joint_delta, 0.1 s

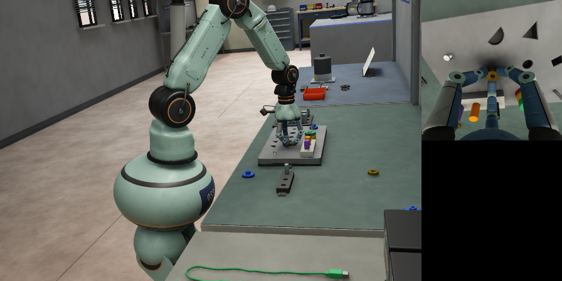R joints -44 26 116 -9 33 0, 298 303 30, -1 -1 -100, 62 79 -1, 19, tips 0 -16 146, 16 9 146, -15 9 146. Torso joints 282. Base. Camera 515 -1375 572, -28 92 -29, 96 26 -11

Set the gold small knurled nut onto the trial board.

R501501498500500753485t500514493i482490490m516489490 B500500500
